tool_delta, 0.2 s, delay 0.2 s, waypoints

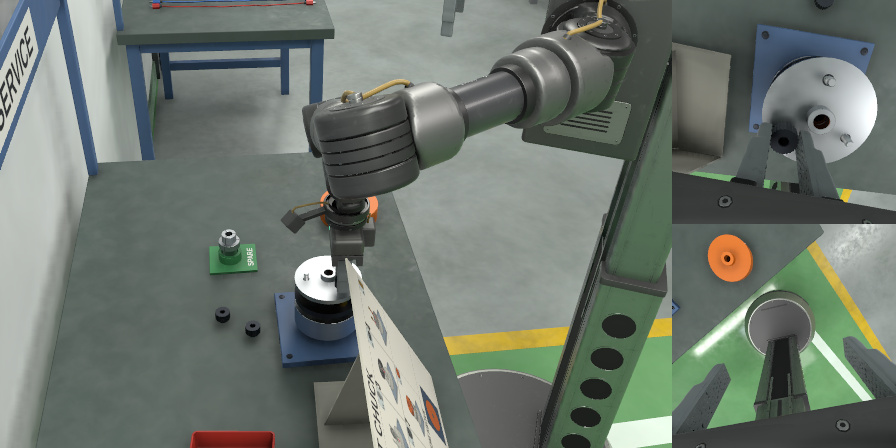R 235 547 1346, 0 100 0, 29 0 96, 110. L 38 815 914, 0 100 0, -7 0 100, 25. Base. Camera 957, 2 61 79, 100 -3 0

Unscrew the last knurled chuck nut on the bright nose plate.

R500501500500500500500 L499501500500500414508
